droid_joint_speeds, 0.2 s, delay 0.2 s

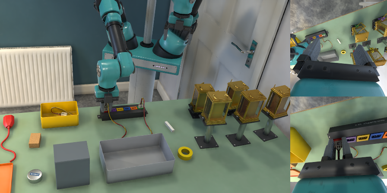R joints -19 62 69 -23 57 6, 755 -27 51, 0 -1 -100, -47 88 -1, 21. L joints -19 16 103 -20 69 27, 539 217 333, 0 0 -100, 0 100 0, 94. Camera 1830 286 895, -82 -11 -57, -20 97 10

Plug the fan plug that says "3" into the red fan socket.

[-0.03, -0.08, -0.03, 0.03, 0.11, -0.02, 1.00, 0.00, -0.01, 0.01, 0.00, 0.00, 0.00, 0.00]
